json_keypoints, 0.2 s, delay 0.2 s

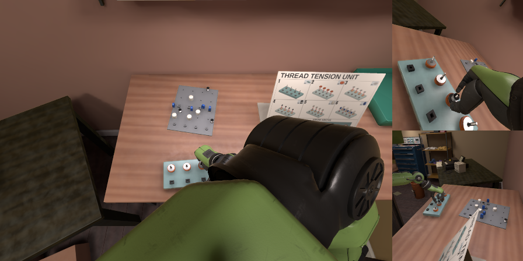R 259 -210 61, 0 0 -100, 100 -8 0, 14, tips 15 26 124, 15 68 126, 6 43 71, -10 40 64. Base. Head -40 62. Camera 99 -42 785, 36 -30 -88, -64 -77 0
{"arm": {"points": [258.8, -210.1, 181.3, 242.0, -208.7, 61.3, 276.2, -211.5, 61.4], "thumb": [15.4, 26.2, 124.3], "index": [14.7, 68.1, 125.6], "middle": [6.5, 43.1, 70.8], "ring": [-9.9, 40.2, 64.3]}, "base": [0.0, 0.0, 0.000], "head": [-0.698, 1.082]}

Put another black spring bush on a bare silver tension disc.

{"arm": {"points": [260.9, -210.7, 195.8, 244.1, -209.4, 75.7, 278.6, -212.3, 75.9], "thumb": [15.2, 26.0, 124.3], "index": [14.6, 67.7, 125.5], "middle": [6.5, 42.9, 73.7], "ring": [-10.4, 40.3, 66.0]}, "head": [-0.697, 1.082]}
